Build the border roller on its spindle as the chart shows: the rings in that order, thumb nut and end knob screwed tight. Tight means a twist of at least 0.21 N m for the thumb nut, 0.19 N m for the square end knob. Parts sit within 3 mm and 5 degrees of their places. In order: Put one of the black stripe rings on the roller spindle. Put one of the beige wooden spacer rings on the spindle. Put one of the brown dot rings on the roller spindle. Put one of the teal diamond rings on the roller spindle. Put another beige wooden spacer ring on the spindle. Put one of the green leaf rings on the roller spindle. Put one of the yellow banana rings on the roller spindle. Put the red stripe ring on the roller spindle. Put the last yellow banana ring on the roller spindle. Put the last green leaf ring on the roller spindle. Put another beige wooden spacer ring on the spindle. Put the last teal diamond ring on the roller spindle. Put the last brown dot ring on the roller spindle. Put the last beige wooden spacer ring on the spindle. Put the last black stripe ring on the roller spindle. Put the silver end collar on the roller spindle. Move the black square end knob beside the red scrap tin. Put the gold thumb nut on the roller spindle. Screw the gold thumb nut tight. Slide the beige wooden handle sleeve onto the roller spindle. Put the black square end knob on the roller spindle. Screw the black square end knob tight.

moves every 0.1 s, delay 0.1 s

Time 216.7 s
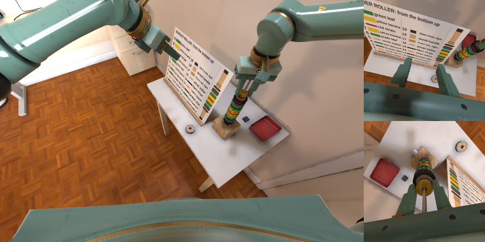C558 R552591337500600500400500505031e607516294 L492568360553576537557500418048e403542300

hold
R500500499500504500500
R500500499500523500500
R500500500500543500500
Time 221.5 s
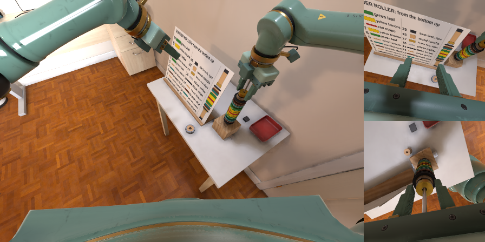C558 R552591337500600500551500414040e610527294 L492567360553576537557500418048e403541300

R500499499500445500500
R500500499500445500500
R500499500501445500500
R500499500500445500500
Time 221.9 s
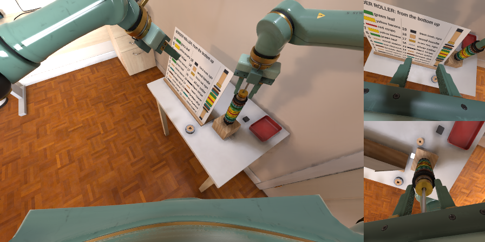C558 R552592337500600501598500480040e609525294 L492568360553576537557500418048e403542300

R500499500500445500500
R500500500500446500500
R500500499500445500500
R500499499500445500500
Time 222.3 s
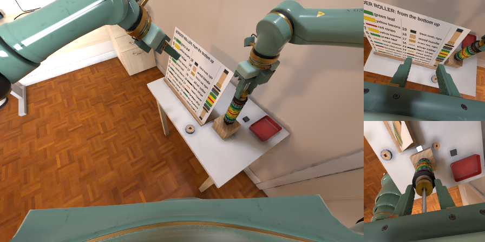C558 R552592337500600500581500558040e609522294 L492568360553576537557500418048e403542300

R500499500500445500500e498492500
R500499499500445500500
R500499500500445500500
R500499499500445500500
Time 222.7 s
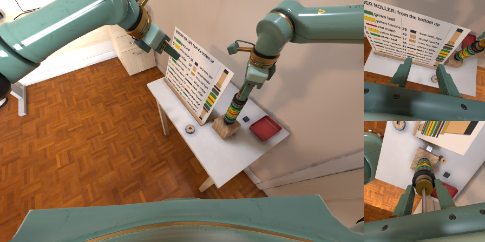C558 R552592337500600500502500600040e608519294 L492567360553576537557500418048e403541300

R500500499500445500500
R500500500500448500500
R500499500500459500500
R500499499500473500460
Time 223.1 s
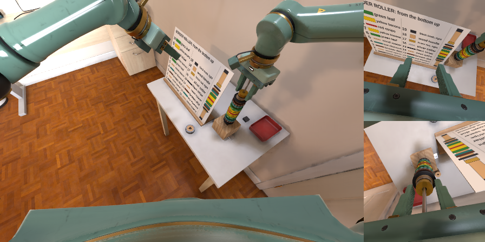C558 R552592337500600501438499579040e607518294 L492567360553576537557500418048e403541300

R500499499500486500500
hold
hold
R500499500500504500500
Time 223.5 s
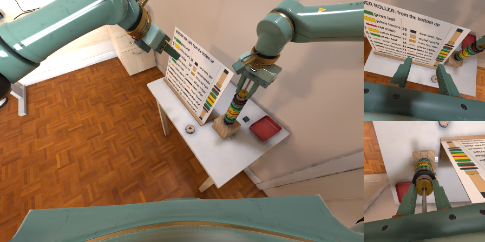C558 R552592337500600500433500574031e607517294 L492567360553576537557500418048e403541300

R500500500500523500500
R500500499500544500500e501501500
R500500499500553500500
R500500499500555500500
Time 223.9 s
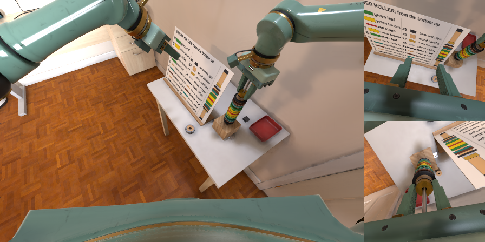C558 R552591337500600500490500600031e608518294 L492567360553576537557500418048e403541300

R500500500500555500500
R500500499500555500500
R500500499500555500500
R500500500500555500500
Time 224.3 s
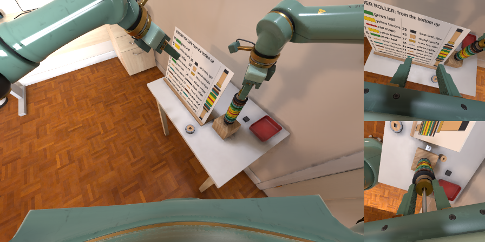C558 R552591337500600500559500581031e608521294 L492567360553576537557500418048e403541300

R500500500500555500500
R500500499500554500500e501504500
R500500499501554500500
R500500500500555500500
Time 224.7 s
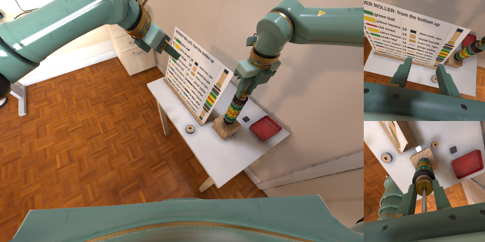C558 R552591337500600501599500513031e609523294 L492567360553576537557500418048e403541300

R500500500500555500500
R500500499500555500500
R500500499500555500500
R500500499500555500500e502504499
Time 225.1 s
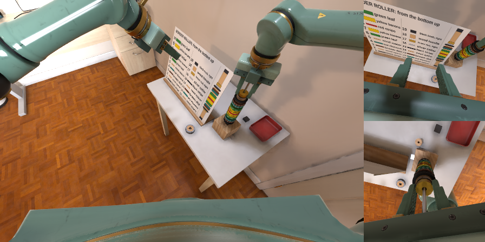C558 R552591337500600500569500428031e610526294 L492567360553576537557500418048e403541300

R500500500500555500500
R500500500500552500500
R500500499500541500500
R500500499500528500500
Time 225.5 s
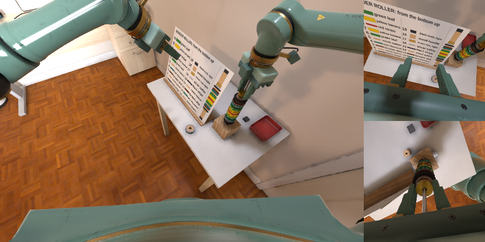C558 R552591337500600500509500400029e610529294 L492567360553576537557500418048e403541300

R500500499500514500500
hold
hold
R500500500500511500500
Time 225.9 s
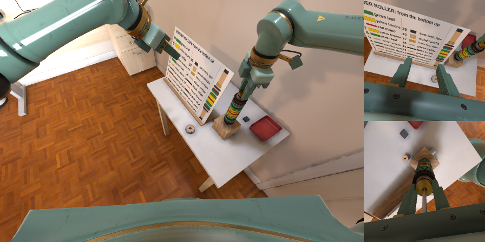C558 R552591337500600500501500400029e610529294 L492567360553576537557500418048e403541300

R500500500500520500500
R500500499500515500500
hold
hold
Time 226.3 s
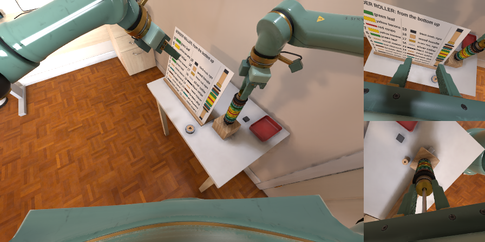C558 R552591337500600501483501401029e610530294 L492567360553576537557500418048e403541300

R500500500500501500519
hold
hold
hold
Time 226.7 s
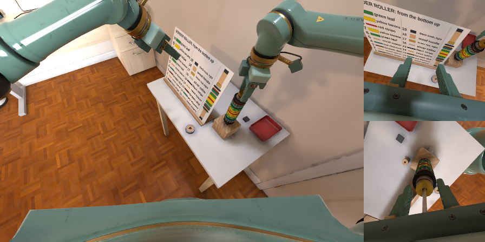C558 R552592337500600500482500402048e610530294 L492567360553576537557500418048e403541300

R500498499
R500491499
R500482499
R500471499
R500462499500499500500
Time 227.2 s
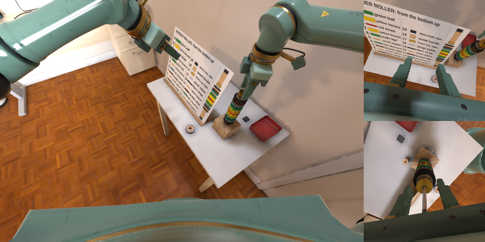C558 R552584337500600501482501402048e610527294 L492567360553576537557500418048e403541300

R502459500500494500500
R504462501500487499500
R507473501500480499500
R509484501500474498494
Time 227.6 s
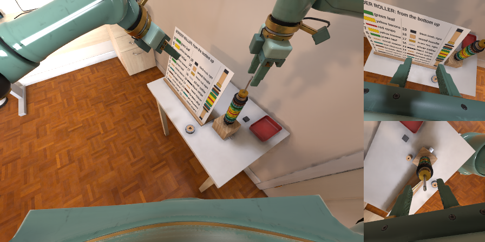C558 R554569337501600501500501400048e610519292 L492567360553576537557500418048e403541300

R511491502500471498500
R512493502500470498500
R512495502501471498500
R511497501501471498500e504492493
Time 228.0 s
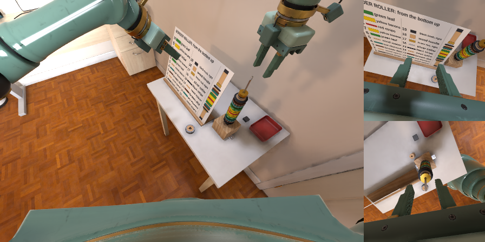C558 R558566338503600502538501408042e612515290 L492567360553576537557500418048e403541300

R511498502501470498500
R512499502501470498500
R513502502502471498500
R513504502502471499500
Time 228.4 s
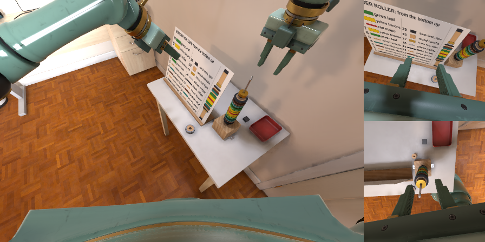C558 R564566340504600506578500437042e614514287 L492567360553576537557500418048e403541300

R513506502502471499500
R513508502502471499500
R514512501503471499500
R514515501503471499500
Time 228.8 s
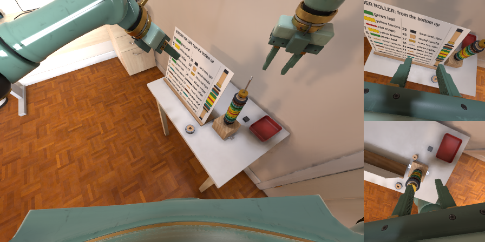C558 R570570341502599510597500477042e619516282 L492567360554576537557500418048e403541300

R514518502503471499500
R514521502503471500500
R514524502503471501500
R513526502504471501500
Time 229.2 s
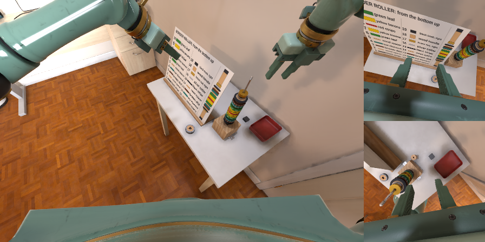C558 R576579342497599514598500520042e623522278 L492567360553576537557500418048e403541300

R511529502504471501500
R508530503503470501500
R506531503503471502500e503509497
R504531504503471502500
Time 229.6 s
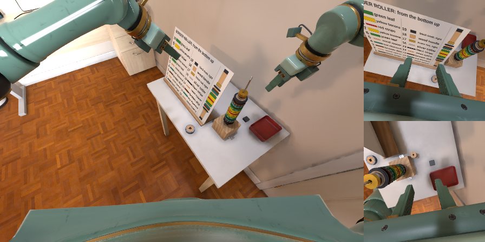C558 R579591343489598516583500556042e626527275 L492567360553576537557500418048e403541300

R501530504503471502500
R498530504502471503500
R495529505502471503500
R493528506502471503500
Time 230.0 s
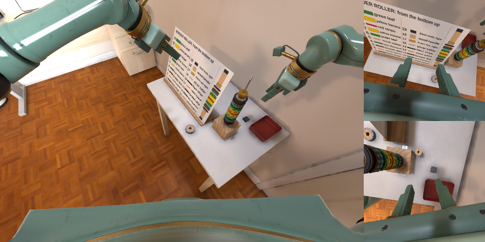C558 R579605345480597512551500586042e624532278 L492567360553576537557500418048e403541300

R490526506502470503500
R488524507501470503500
R487523507501471502500
R485523507501471502500
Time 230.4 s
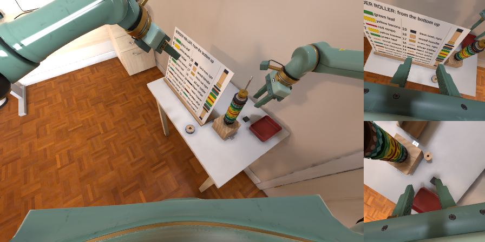C558 R575616348472596502509500600042e617537287 L492567360553576537557500418048e403541300

R484523507500471502500
R483522507500471503500
R482522507500471503500
R482522507500472502500
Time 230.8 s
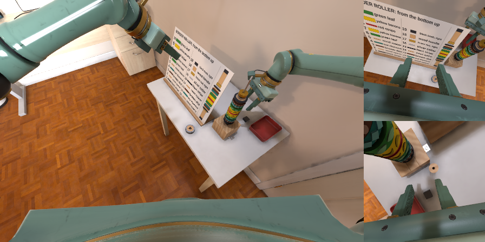C558 R567627352470595488461500592042e606544297 L492567360553576537557500418048e403541300

R484520507500475501500
R486517506500479501500
R490514504500485500500
R494511502500491500500
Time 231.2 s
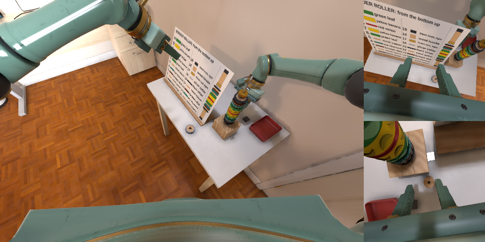C558 R561635354474594479436499577042e592551304 L492567360553576537557500418048e403541300

R498506501500496500500
hold
R500499500
hold
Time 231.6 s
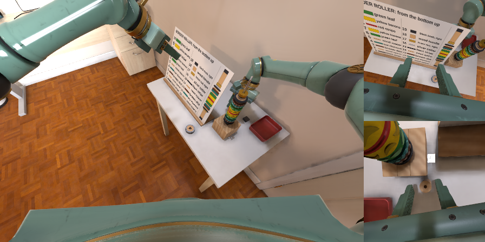C558 R560637355475594477431500573042e590552305 L492567360553576537557500418048e403541300

hold
hold
R500514499
R500527499
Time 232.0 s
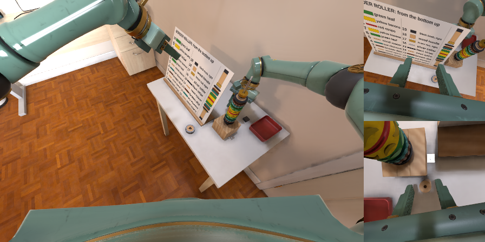C558 R560639355475594477432499573042e589554305 L492567360553576537557500418048e403541300

R500523499
R500511500
R500503500
hold
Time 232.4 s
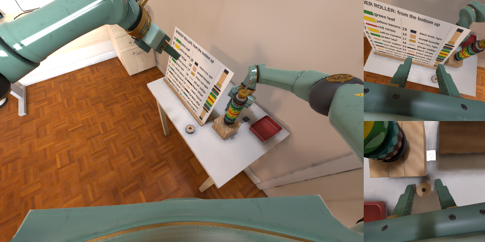C558 R560646355475594477432500573042e585559305 L492567360553576537557500418048e403541300

hold
R500500500500500500460
R500500500500500500460
R500499499500500500460
R500499499
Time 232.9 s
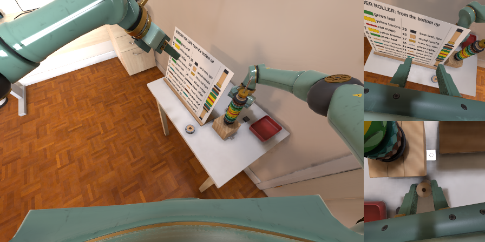C558 R560646355475594477432500573025e585559305 L492567360553576537557500418048e403541300

R500497500
R500495500
R502488499
R504480499
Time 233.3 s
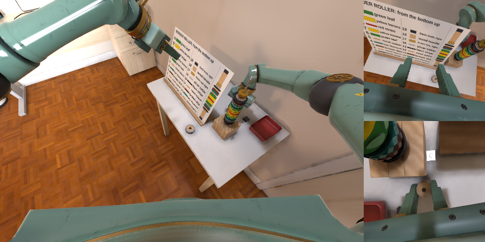C558 R560644355475594477432500573025e587557305 L492567360553576537557500418048e403541300

R508471499
R513463498
R514456497
R510451495e522466493
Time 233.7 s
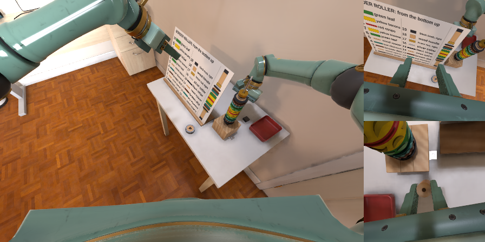C558 R564631355475594478432499573025e596546303 L492567360554576537557500418048e403541300

R505447494e519465492
R501446494499501500500e516467491
R498446493
R496447492
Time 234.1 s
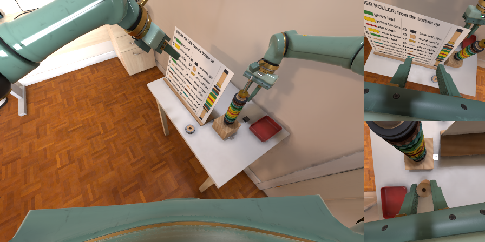C558 R566606352475594478432499574025e604532299 L492567360554576537557500418048e403541300

R495446492
R494446491500501500500
R492447490
R491448489
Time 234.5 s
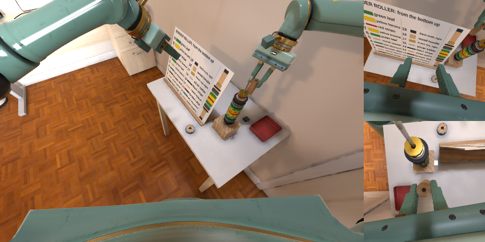C558 R564583348475594479433499574025e608520295 L492567360554576537557500418048e403541300

R489448487499500501500
R488449485
R487453483499500500500
R487460483e498479493
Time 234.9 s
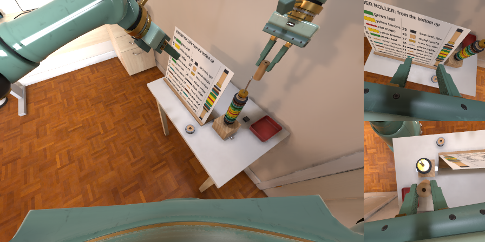C558 R559562342475594479433499575025e609511291 L492567360553576537557500418048e403541300

R489472486
R491485489
R494493493
hold
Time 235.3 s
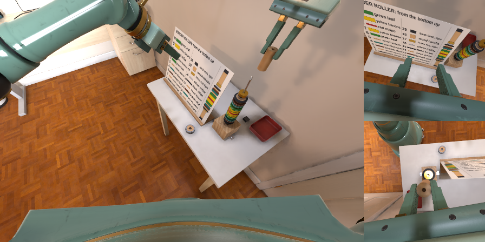C558 R555554337475594478433500574025e609507289 L492567360553576537557500418048e403541300

hold
R500500499
hold
R497503499
R491509498
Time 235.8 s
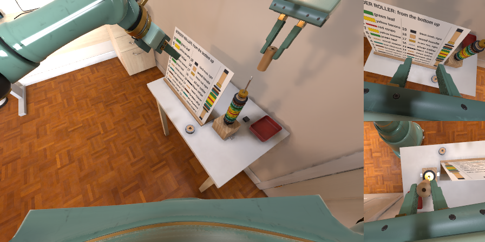C558 R555554337475594478433500574025e609507289 L492567360553576537557500418048e403541300

R489513497
R492513498
R496509499
R499504499
